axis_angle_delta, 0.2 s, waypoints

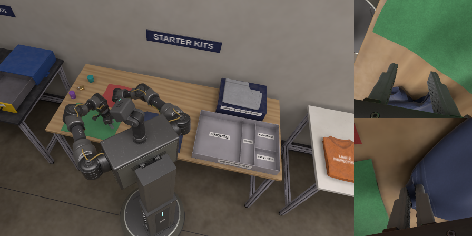R 588 -117 35, -8 -9 -99, -67 -73 13, 10. L 542 23 97, -14 -16 -98, 92 -39 -7, 46. Base. Camera -574 224 1681, 48 -33 -81, -52 -85 5

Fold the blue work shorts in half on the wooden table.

right position: 0.2 0.0 -0.1; rotation: 0.88 0.43 -0.18 0.1; gripper: 0.6
left position: -0.1 0.1 0.0; rotation: 0.01 -0.01 -1.00 1.7
base: 0.0 0.0 0.0
